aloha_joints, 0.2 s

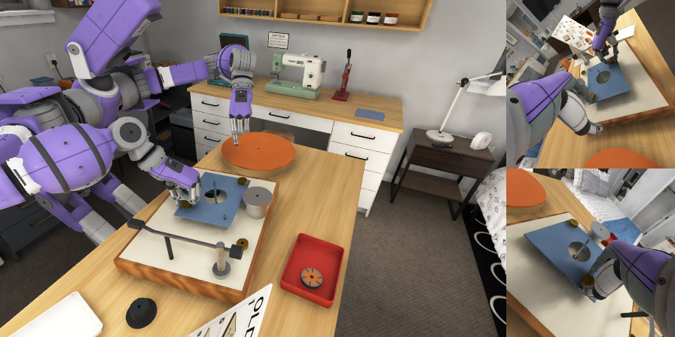R joints 129 71 -89 134 69 -70 53, 461 -195 967, 0 0 -100, 97 24 0, 11, tips 13 27 124, 15 64 125, 7 44 71, -10 40 63. L joints 132 39 -81 95 110 -68 -17, 521 38 1050, 1 0 -100, -26 96 0, 32, tips 16 -14 124, 15 -79 126, 6 -44 74, -10 -40 66. Torso joints 356. Base. Camera 741 -649 1423, -19 80 -56, 97 25 3
[2.298, 0.672, -1.416, 1.659, 1.914, -1.195, -0.301, 0.34, 0.016, -0.014, 0.124, 0.015, -0.079, 0.126, 0.006, -0.044, 0.074, -0.010, -0.040, 0.066, 2.252, 1.238, -1.549, 2.331, 1.202, -1.228, 0.923, 0.12, 0.013, 0.027, 0.124, 0.015, 0.064, 0.125, 0.007, 0.044, 0.071, -0.010, 0.040, 0.063, 0.356, 0.000, 0.000, 0.000]

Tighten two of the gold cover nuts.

[2.298, 0.673, -1.416, 1.659, 1.917, -1.200, -0.300, 0.34, 0.016, -0.014, 0.124, 0.016, -0.079, 0.126, 0.006, -0.044, 0.074, -0.010, -0.040, 0.065, 2.250, 1.203, -1.544, 2.360, 1.136, -1.333, 1.117, 0.00, 0.017, 0.048, 0.118, 0.018, 0.044, 0.119, 0.007, 0.044, 0.068, -0.010, 0.040, 0.061, 0.356, 0.000, 0.000, -0.001]
